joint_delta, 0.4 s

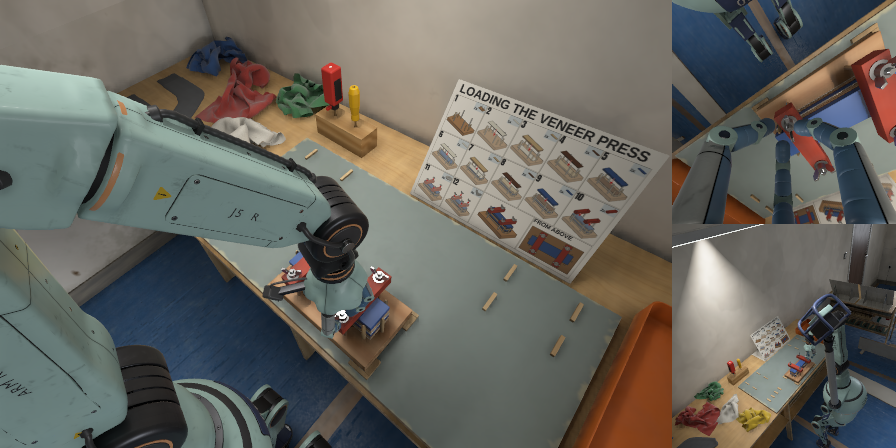R joints 17 -7 137 4 41 -42, 261 -81 171, -1 0 -100, 92 39 -1, 23, tips 0 -20 147, 17 12 146, -16 8 146. Torso joints 262. Base. Camera 91 -270 741, 43 43 -79, 64 -76 -7

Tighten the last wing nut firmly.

R500498496496508452501t500500500i500499500m498502501 B500500500
